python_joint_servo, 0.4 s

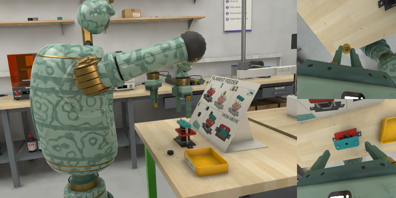R joints 113 17 -108 99 -103 89 -125, 452 -38 991, 0 0 -100, -6 -100 0, 110. L joints 109 54 -100 124 126 -103 59, 401 220 998, 0 0 -100, -68 -74 0, 25. Torso joints 317. Base. Camera 21 -1025 1262, 26 95 -19, 96 -28 -6
right.servo_j([1.980, 0.297, -1.887, 1.734, -1.797, 1.549, -2.176])
right.gripper.move(0.110)
left.servo_j([1.898, 0.947, -1.753, 2.172, 2.204, -1.794, 1.030])
left.gripper.move(0.025)
torso.move(0.317)
base.move(0.000, 0.000, 0.000)

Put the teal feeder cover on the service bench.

right.servo_j([1.966, 0.300, -1.895, 1.740, -1.810, 1.532, -2.164])
left.servo_j([1.898, 0.947, -1.753, 2.172, 2.205, -1.795, 1.030])
left.gripper.move(0.001)
